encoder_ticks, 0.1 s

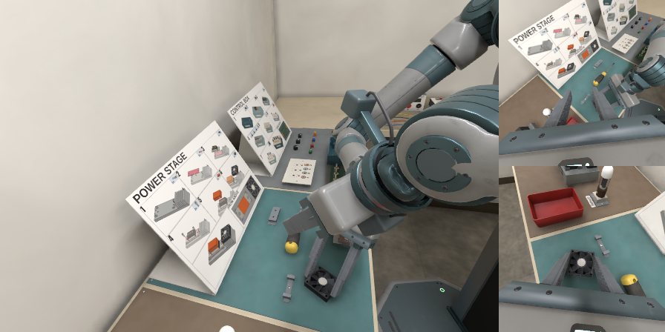R joints 42 12 -73 104 -157 74 37, 564 126 20, 44 39 -81, 67 -74 0, 59. L joints 106 56 -115 117 -85 35 -4, 614 177 262, 32 -56 -76, -87 -50 0, 51. Torso joints 836. Camera 679 486 556, 5 -86 -51, -99 1 -10
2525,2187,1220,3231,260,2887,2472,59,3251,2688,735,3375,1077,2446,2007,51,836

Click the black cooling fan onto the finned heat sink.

2528,2186,1222,3233,264,2892,2472,50,3251,2688,735,3375,1077,2447,2007,51,836
